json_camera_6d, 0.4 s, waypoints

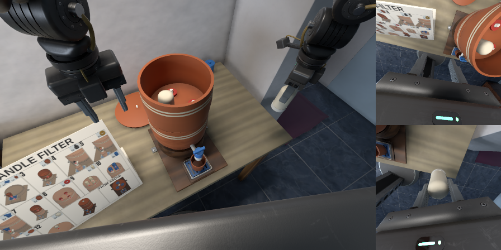R 312 -99 570, 0 54 84, 60 -68 43, 44. L -172 -32 395, 0 54 84, 88 -41 26, 54. Base. Head -7 57. Camera 718, 0 -54 -84
{"right": {"position": [0.312, -0.099, 0.570], "rotation": [-0.803, -0.504, 0.318, 0.596, -0.676, 0.433], "gripper": 0.044}, "left": {"position": [-0.172, -0.032, 0.395], "rotation": [-0.482, -0.735, 0.477, 0.876, -0.407, 0.258], "gripper": 0.054}, "base": [0.000, 0.000, 0.000], "head": [-0.131, 1.000]}

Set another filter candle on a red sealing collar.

{"right": {"position": [0.211, -0.166, 0.463], "rotation": [-0.988, -0.128, 0.083, 0.152, -0.832, 0.533], "gripper": 0.038}, "left": {"position": [-0.173, -0.031, 0.396], "rotation": [-0.482, -0.735, 0.477, 0.876, -0.407, 0.258], "gripper": 0.054}, "base": [0.000, 0.000, 0.000], "head": [-0.130, 1.000]}
